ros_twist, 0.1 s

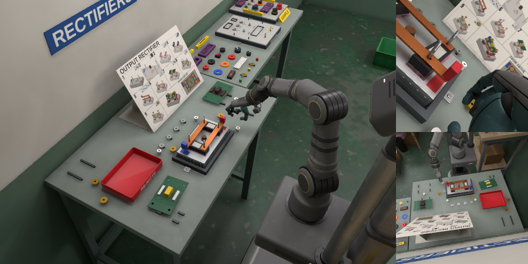R 432 -197 79, -1 5 -100, 100 0 -1, 17, tips 14 19 90, 14 60 91, 5 36 62. Base. Camera 65 777 1032, 35 -62 -71, -87 -49 0

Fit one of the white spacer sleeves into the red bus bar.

twist: {linear: {x: -0.015, y: -0.015, z: -0.121}, angular: {x: -0.08, y: 0.06, z: -0.04}}
gripper: {position: 0.017}
thumb: {thumb_x: 0.000, thumb_y: 0.000, thumb_z: 0.000}
index: {index_x: 0.000, index_y: 0.000, index_z: 0.000}
middle: {middle_x: 0.000, middle_y: 0.000, middle_z: 0.000}
cmd_vel: {linear: {x: 0.000, y: 0.000}, angular: {z: 0.00}}
